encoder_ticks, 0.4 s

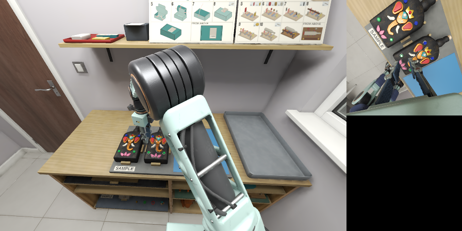R joints -48 33 -17 92 12 56 -49, 460 306 197, -1 0 -100, 97 -26 -1, 30. Torso joints 387. Base. Camera 5 139 734, 77 4 -64, 5 -100 0
1505,2428,1851,3098,2182,2689,1496,30,387,0,0,2048

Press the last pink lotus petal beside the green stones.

1519,2448,1846,2991,2181,2778,1497,99,387,0,0,2048
